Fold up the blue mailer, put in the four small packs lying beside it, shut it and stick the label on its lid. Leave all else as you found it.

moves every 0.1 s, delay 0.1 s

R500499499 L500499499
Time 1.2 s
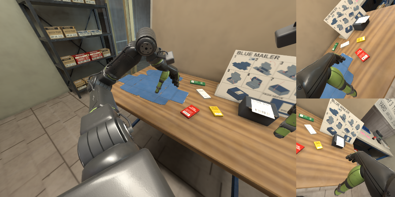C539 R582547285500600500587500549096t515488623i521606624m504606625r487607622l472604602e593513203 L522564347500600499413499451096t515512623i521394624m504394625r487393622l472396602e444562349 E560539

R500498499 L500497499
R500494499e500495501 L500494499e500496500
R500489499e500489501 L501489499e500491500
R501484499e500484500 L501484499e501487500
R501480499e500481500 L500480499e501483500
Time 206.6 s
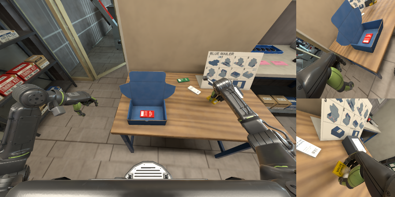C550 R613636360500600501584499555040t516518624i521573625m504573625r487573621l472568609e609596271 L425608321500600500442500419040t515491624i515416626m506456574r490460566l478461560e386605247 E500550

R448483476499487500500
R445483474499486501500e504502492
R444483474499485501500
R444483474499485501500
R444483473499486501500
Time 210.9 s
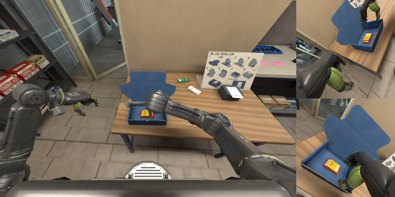C550 R509617327500600501495499600058t515511624i521583626m504583626r487583622l472585609e581599292 L425608321500600500442500419040t515491624i515416626m506456574r490460566l478461560e387605247 E500550

R562492494499486500500e569483471
R560492494499486500500
R559491494499486500500e562478456
R559490494499486500500e557472450
R559491494500486500500
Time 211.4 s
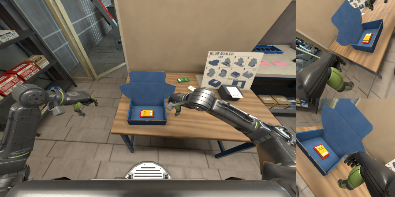C550 R541613324500600499468501595058t515511624i521583626m504583626r487583622l472585609e615588270 L425608321500600500442500419040t515491624i515416626m506456574r490460566l478461560e387605247 E500550

R559492495500486500500
R560492495500486500500
R560491494500486501500
R555491494500488501500
R534493497500493500500
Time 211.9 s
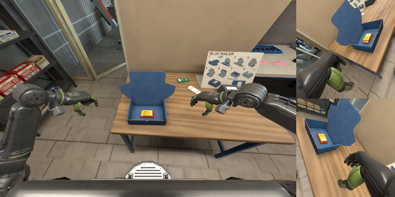C550 R572609322500600500445500584058t515511624i521583626m504583626r487583622l472585609e633559243 L425608321500600500442500419040t515491624i515416626m506456574r490460566l478461560e386605247 E500550

hold
R500499500
hold
B500499501
B505495510
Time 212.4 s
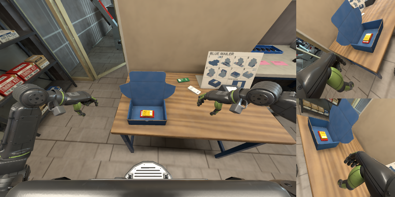C550 R575608322500600500443500582058t515511624i521583626m504583626r487583622l472585609e633557241 L425608321500600500442500419040t515491624i515416626m506456574r490460566l478461560e386605247 E500550

B513487525
B523477542
B530470555
B535467563
B536466565
